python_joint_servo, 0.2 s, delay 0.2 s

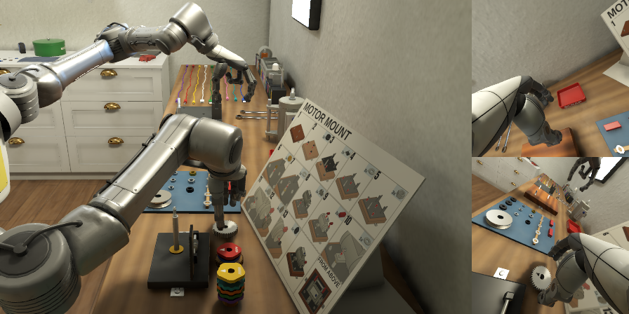R joints 75 32 -51 93 90 -71 -14, 653 57 54, 0 3 -100, 10 99 3, 77, tips 11 4 134, 25 98 136, 7 97 136, -11 44 71. L joints 76 90 -55 118 73 -83 68, 623 418 205, 2 1 -100, -94 -33 -2, 63, tips 12 -11 134, 26 -90 135, 7 -91 135, -11 -43 71. Torso joints 541. Base. Camera 774 -746 536, -11 91 -40, 99 13 2
right.servo_j([1.305, 0.556, -0.895, 1.618, 1.563, -1.232, -0.236])
right.gripper.move(0.077)
right.move_thumb(0.011, 0.004, 0.134)
right.move_index(0.025, 0.098, 0.136)
right.move_middle(0.007, 0.097, 0.136)
right.move_ring(-0.011, 0.044, 0.071)
left.servo_j([1.329, 1.563, -0.967, 2.060, 1.274, -1.445, 1.179])
left.gripper.move(0.063)
left.move_thumb(0.012, -0.011, 0.134)
left.move_index(0.026, -0.090, 0.135)
left.move_middle(0.007, -0.091, 0.135)
left.move_ring(-0.011, -0.043, 0.071)
torso.move(0.541)
base.move(0.000, 0.000, 0.000)

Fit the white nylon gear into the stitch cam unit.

right.servo_j([1.300, 0.556, -0.895, 1.620, 1.559, -1.227, -0.239])
right.gripper.move(0.076)
right.move_index(0.025, 0.097, 0.136)
right.move_middle(0.007, 0.095, 0.136)
left.move_ring(-0.011, -0.044, 0.071)
